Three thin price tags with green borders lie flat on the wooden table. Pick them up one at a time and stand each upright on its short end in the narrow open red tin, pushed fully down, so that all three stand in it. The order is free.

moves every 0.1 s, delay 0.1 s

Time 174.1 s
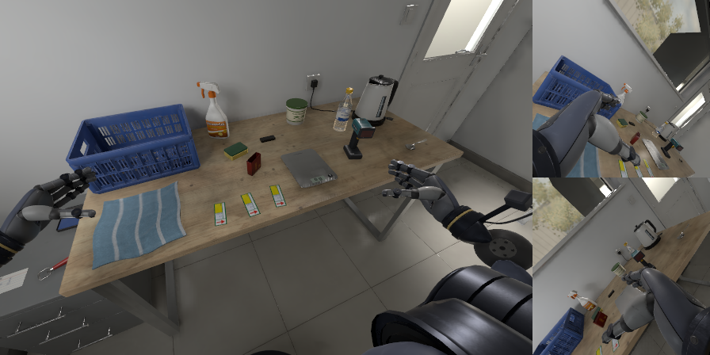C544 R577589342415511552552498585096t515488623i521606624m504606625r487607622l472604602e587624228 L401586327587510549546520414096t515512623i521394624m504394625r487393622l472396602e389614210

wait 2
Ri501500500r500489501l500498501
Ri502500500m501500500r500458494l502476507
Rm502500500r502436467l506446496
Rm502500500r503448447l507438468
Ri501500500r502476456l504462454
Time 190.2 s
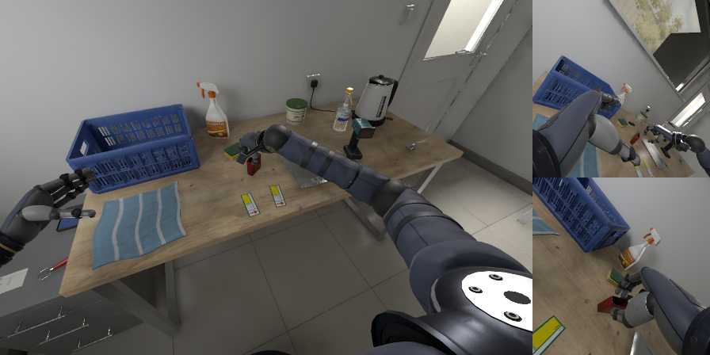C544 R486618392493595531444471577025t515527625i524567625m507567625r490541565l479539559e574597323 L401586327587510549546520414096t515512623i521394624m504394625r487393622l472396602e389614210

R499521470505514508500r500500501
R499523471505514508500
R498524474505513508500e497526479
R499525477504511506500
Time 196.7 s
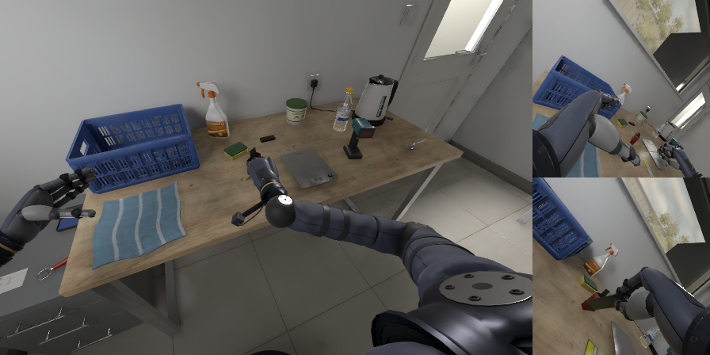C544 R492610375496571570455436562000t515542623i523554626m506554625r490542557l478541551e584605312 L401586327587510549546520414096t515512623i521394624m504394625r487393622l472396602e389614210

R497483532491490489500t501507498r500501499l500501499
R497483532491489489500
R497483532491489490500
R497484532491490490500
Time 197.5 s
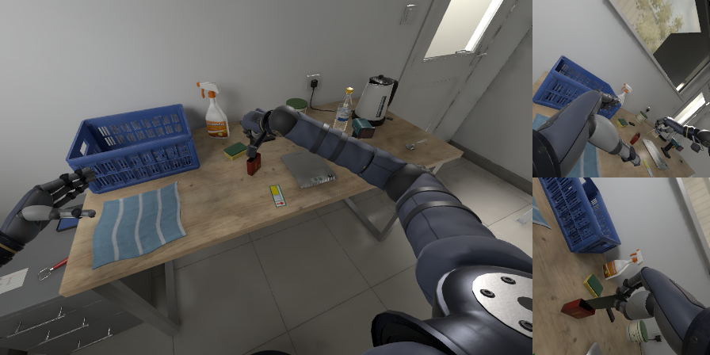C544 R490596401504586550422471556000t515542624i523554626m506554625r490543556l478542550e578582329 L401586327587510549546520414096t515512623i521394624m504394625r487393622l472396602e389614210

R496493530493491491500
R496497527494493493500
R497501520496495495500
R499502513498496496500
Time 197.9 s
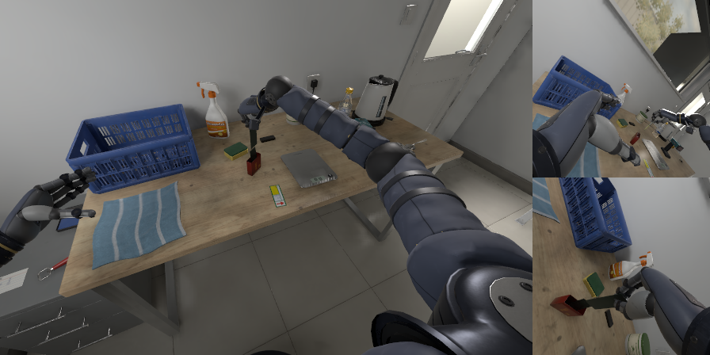C544 R488594414509590542413487548000t515542624i523554626m506554625r490543556l478542550e566573334 L401586327587510549546520414096t515512623i521394624m504394625r487393622l472396602e389614210

R501501506499498498500
hold
hold
R500500500t500507497i499494497
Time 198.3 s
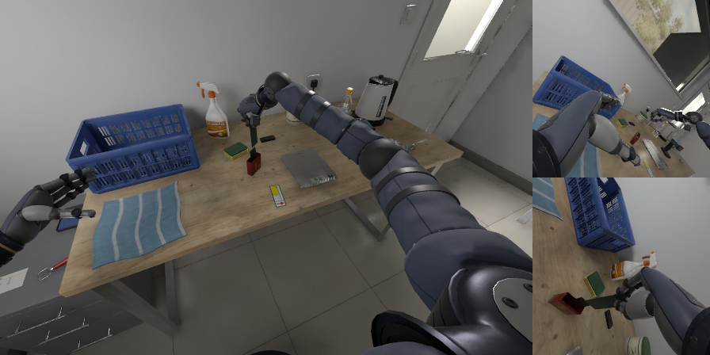C544 R488595416511591541412490546000t515542624i523554626m506554625r490543556l478542550e562571336 L401586327587510549546520414096t515512623i521394624m504394625r487393622l472396602e389614210

hold
R501503501498500501500
R502507501496499503500
R502516500496499503500e503503499
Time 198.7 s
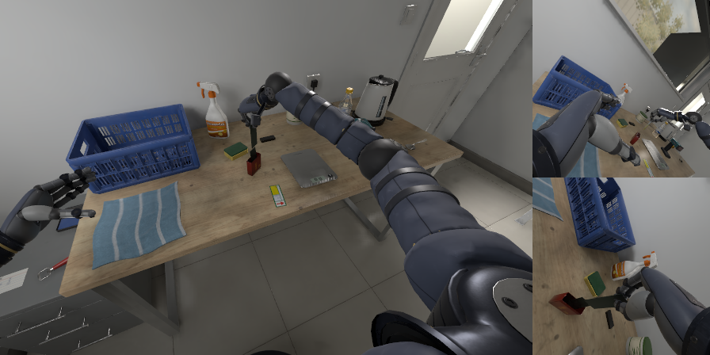C544 R488596416509592539412490546000t515542623i523553625m506554625r490543556l478542550e562571336 L401586327587510549546520414096t515512623i521394624m504394625r487393622l472396602e389614210

R502523501497499502500
R502526501
R501527500500500501500
R502527499501500502500
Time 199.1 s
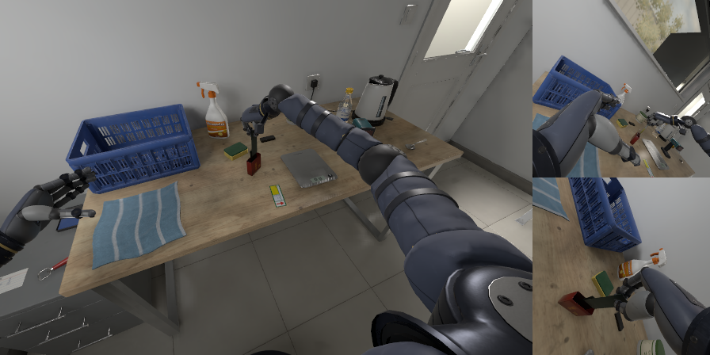C544 R489606416506593536411489545000t515542623i523553625m506554625r490543556l478542550e563574335 L401586327587510549546520414096t515512623i521394624m504394625r487393622l472396602e389614210

R504527499502500502500
R504526500502500502500
R504525500501500503500
R503521500501500502500
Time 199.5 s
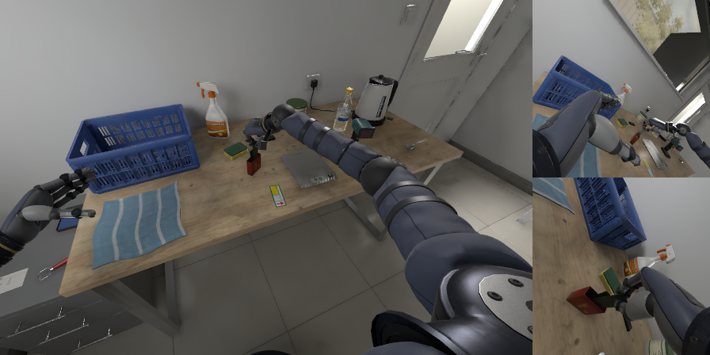C544 R490618417503593538412485545000t515542623i523553625m506554625r490543556l478542550e565581333 L401586327587510549546520414096t515512623i521394624m504394625r487393622l472396602e389614210

R502516500501500501500
R500510499
R500506499
hold
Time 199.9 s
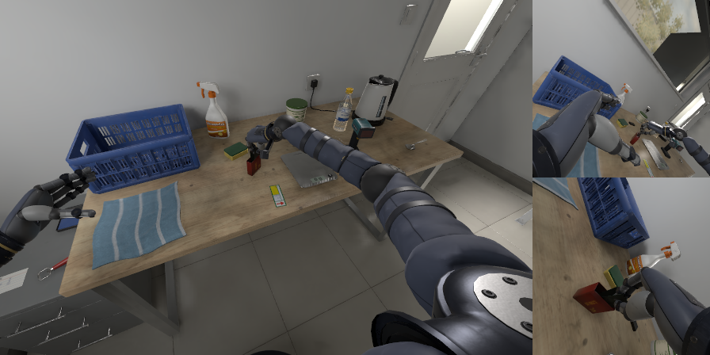C544 R491624416502592538412483545000t515542623i523553625m506554625r490543556l478542550e566585331 L401586327587510549546520414096t515512623i521394624m504394625r487393622l472396602e389614210

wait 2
R501500500t500505499i500496499m500497499
R502499499t500502500i500499500m500499500
R502499499t500499500i500501500m500501500
R502498499t500498500i500502500m500502500
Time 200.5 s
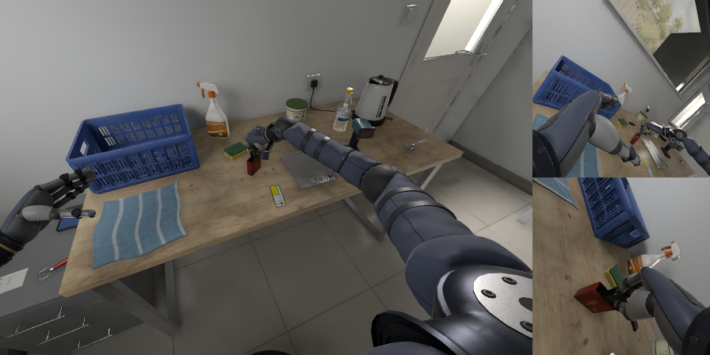C544 R491624416502592538412483545000t515542624i524554625m506554625r490543556l478542550e567585331 L401586327587510549546520414096t515512623i521394624m504394625r487393622l472396602e389614210

R502494499t500497499i500503499m500503499
R501488500t500496500i500504500m500504500
R500479499t500489500i500511500m500511500r500500503l500499503
R500474498500502501500t500489501r500499504
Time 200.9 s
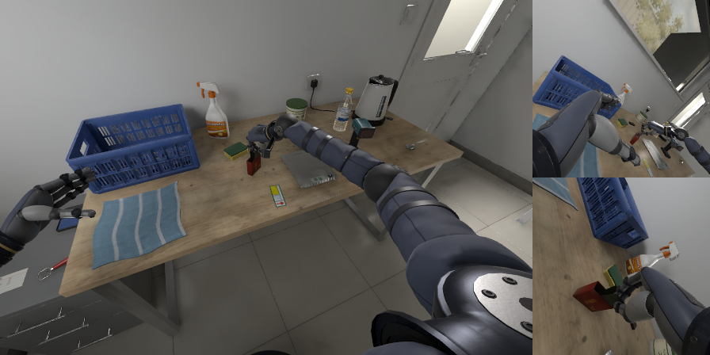C544 R492621416502592539412483545003t514538623i524557625m506557625r490543556l478542550e567584331 L401586327587510549546520414096t515512623i521394624m504394625r487393622l472396602e389614210

R503475495501505503500r500498507l501498506
R506481491501509505500t501495500i500503500r500499504l501499503
R508489487500512507500t501498500r499500504
R509493484501515508500r500500502l500500502
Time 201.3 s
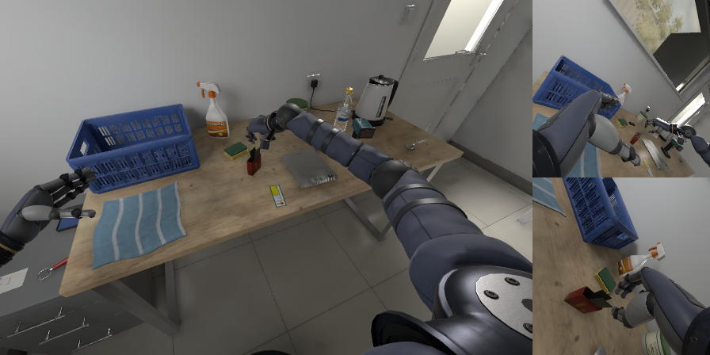C544 R493611414501592539417479551024t515528624i524566625m506567625r490541562l479540556e572582331 L401586327587510549546520414096t515512623i521394624m504394625r487393622l472396602e389614210

R509496483501516508500r500500502e519506491
R510497483501516508500r500500502e516508491
R510500483501516508500l500500502
R509505483501517509500r500499501
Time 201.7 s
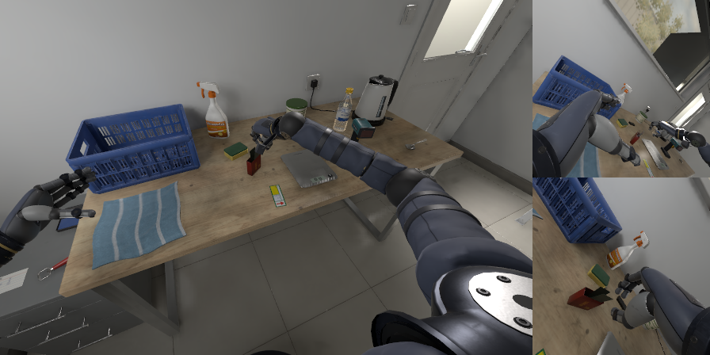C544 R497609407499591541434469568025t515527624i524567625m506567625r490541564l478540558e580585327 L401586327587510549546520414096t515512623i521394624m504394625r487393622l472396602e389614210

R509510484501517509500r500499501
R509515484501516508500
R509517484501516508500
R509518483501516508500
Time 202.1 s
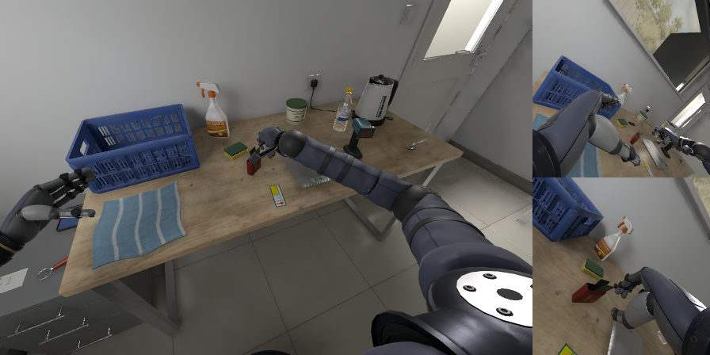C544 R502614398497590543461459583025t515527624i524567625m506567625r490540566l478540559e584595319 L401586327587510549546520414096t515512623i521394624m504394625r487393622l472396602e388614210

R510521481501515508500
R511525480501513507500
R512531478500511505500
R512534478500508504500e508515481
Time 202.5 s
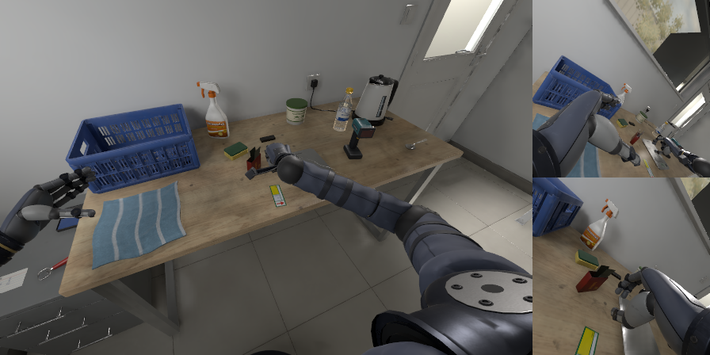C544 R506622391496589545482455588025t515527624i524567625m506567625r490540566l478540559e585602314 L401586327587510549546520414096t515512623i521394624m504394625r487393622l472396602e389614210

R510532483500505502500e508511484
R507527488500503501500e505508488
R504520493
R502512496
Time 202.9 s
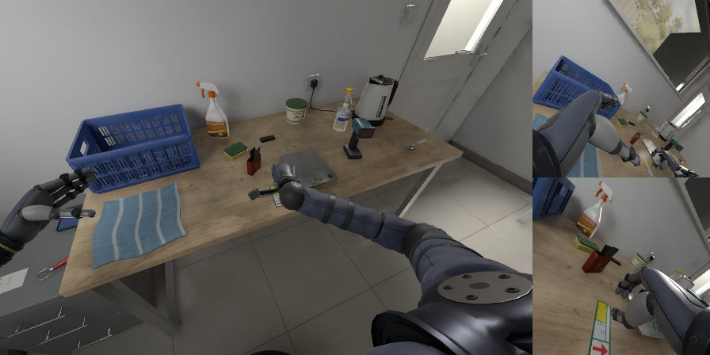C544 R510636384496589546492454589025t515527624i524567625m506567625r490540566l478540559e588608307 L401586327587510549546520414096t515512623i521394624m504394625r487393622l472396602e389614210

R500505498
R500502500
hold
hold
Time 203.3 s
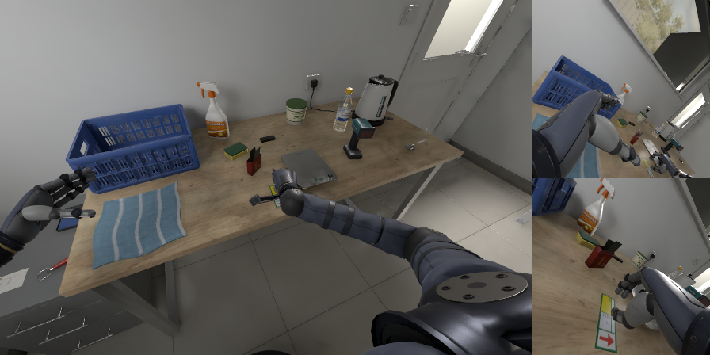C544 R511639383496589545492454589025t515527624i524567625m506567625r490540566l478540559e589609305 L401586327587510549546520414096t515512623i521394624m504394625r487393622l472396602e389614210

R500503500
R500506500
R500509499
R500509499
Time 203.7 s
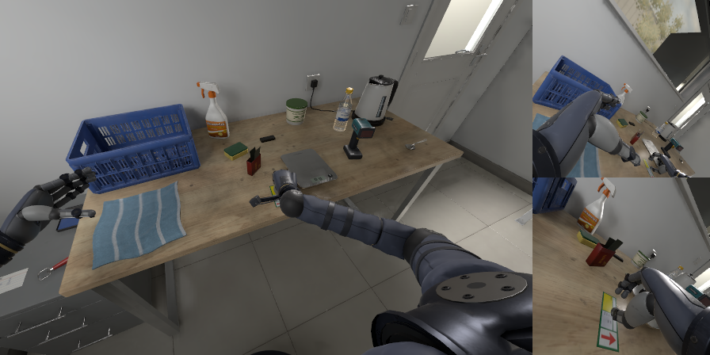C544 R511641383496589545492455589025t515527624i524567625m506567625r490540566l478540559e589609305 L401586327587510549546520414096t515512623i521394624m504394625r487393622l472396602e389614210

R502506495
R504503490t500499500
R508502481
R511502475t499496501
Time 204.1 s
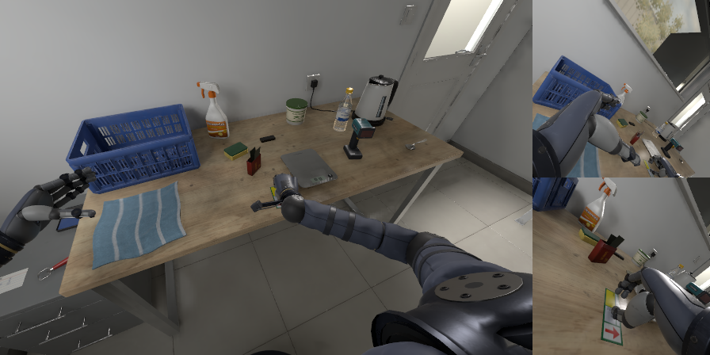C544 R512643379496589545492454589023t516529623i524567625m506567625r490540566l478540559e590610303 L401586327587510549546520414096t515512623i521394624m504394625r487393622l472396602e389614210

R512502472e518496488
R512501474t499495501e517494490
R509500480t499494501
R505498487
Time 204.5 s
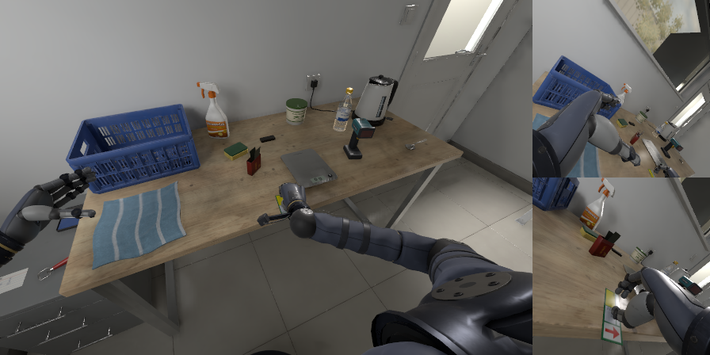C544 R517643368496589546492454589023t515529624i524567625m506567625r490540566l478540559e597609298 L401586327587510549546520414096t515512623i521394624m504394625r487393622l472396602e389614210

R503493492501501500500t499494501
R502489493503502500500t499496501
R503489485507503499500t500501500
R504492476512505499500t501503500
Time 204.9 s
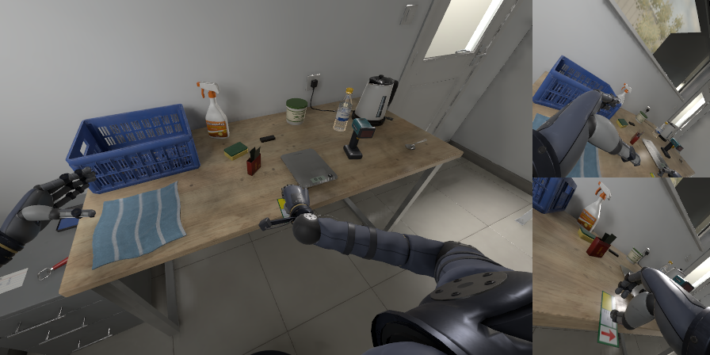C544 R518639364497587549494451587029t514523625i524567625m506567625r490540566l478540559e599608296 L401586327587510549546520414096t515512623i521394624m504394625r487393622l472396602e389614210

R505497471515507499500
R505501471516507499500e496515481
R504506472517507499500e493516481
R504511476517508499500e490518480
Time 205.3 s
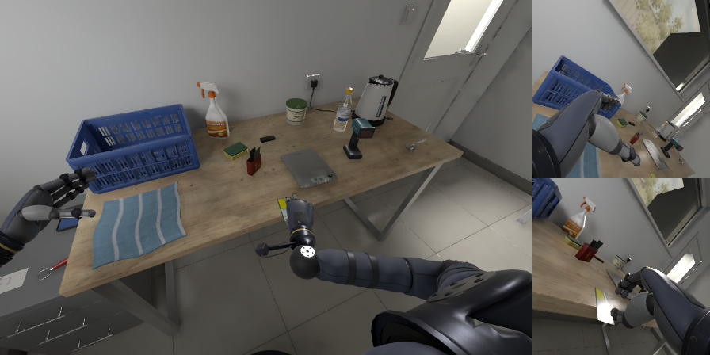C544 R521638352504574567501433574026t515526625i524567625m506567625r490540566l478540559e599613289 L401586327587510549546520414096t515512623i521394624m504394625r487393622l472396602e389614210

R503515482517508499500
R500518488516508499500
R496518497513506499500
R493516504509504499500
